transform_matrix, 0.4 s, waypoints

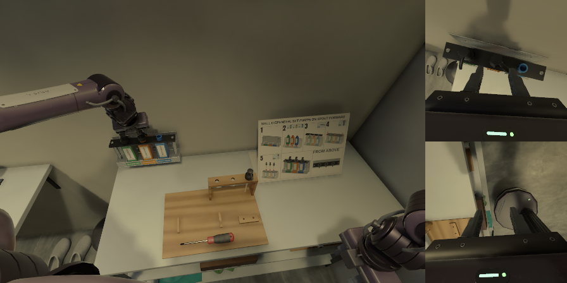R 326 -277 231, 2 -4 -100, -92 -38 0, 50. L 577 458 276, 40 25 -88, 53 -85 0, 46. Base. Head 16 47. Camera 131 23 810, 65 19 -73, 28 -96 0
right matrix: 0.380 -0.925 0.021 0.326 -0.924 -0.380 -0.041 -0.277 0.046 -0.004 -0.999 0.231; gripper: 0.050
left matrix: 0.749 0.531 0.397 0.577 0.469 -0.847 0.250 0.458 0.469 -0.001 -0.883 0.276; gripper: 0.046
base: 0.000 0.000 0.000
head: 0.280 0.820

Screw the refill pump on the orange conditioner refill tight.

right matrix: 0.380 -0.925 0.021 0.326 -0.924 -0.381 -0.041 -0.278 0.046 -0.004 -0.999 0.230
left matrix: 0.213 0.971 0.108 0.598 0.854 -0.238 0.463 0.454 0.475 -0.006 -0.880 0.257
